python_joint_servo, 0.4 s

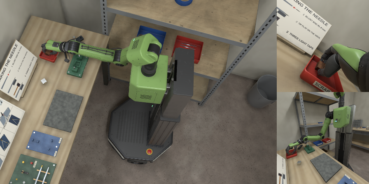R joints 18 13 87 -42 14, 661 -271 34, 45 -8 -89, 88 -16 46, 26, tips 15 25 125, 23 65 126, 7 66 126, -10 43 56. Torso joints 679. Base. Camera 130 606 1774, -3 -36 -93, -99 -9 7
arm.servo_j([0.307, 0.223, 1.523, -0.729, 0.242])
arm.gripper.move(0.026)
arm.move_thumb(0.015, 0.025, 0.125)
arm.move_index(0.023, 0.065, 0.126)
arm.move_middle(0.007, 0.066, 0.126)
arm.move_ring(-0.010, 0.043, 0.056)
torso.move(0.679)
base.move(0.000, 0.000, 0.000)

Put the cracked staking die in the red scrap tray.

arm.servo_j([0.313, 0.224, 1.545, -0.768, 0.241])
arm.gripper.move(0.045)
arm.move_thumb(0.015, 0.016, 0.124)
arm.move_index(0.024, 0.077, 0.126)
arm.move_middle(0.007, 0.077, 0.125)
arm.move_ring(-0.010, 0.040, 0.061)
